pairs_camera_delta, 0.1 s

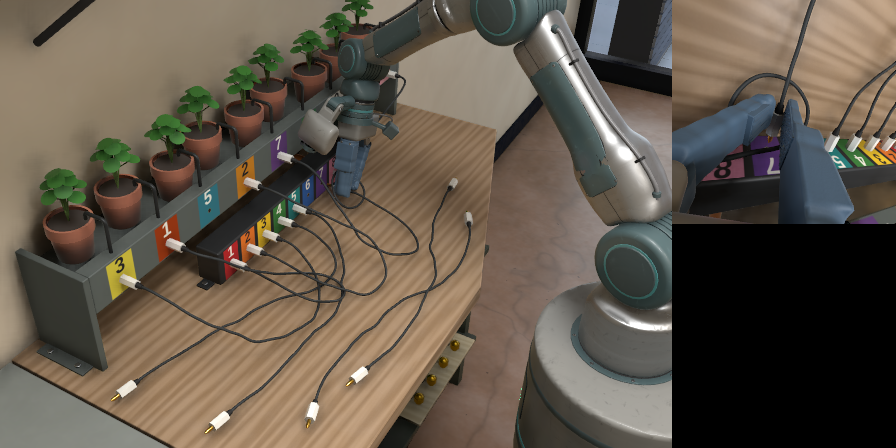R 14 -67 1551, -15 93 33, -48 22 -85, 12. Base. Camera 886, 1 -81 -58

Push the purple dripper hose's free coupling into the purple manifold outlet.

position x=-2 y=+0 z=+1 rotation rx=+0.2 ry=+0.1 rz=+0.0 grip=-12 | base forward=+0 left=+0 turn_left=+0.0
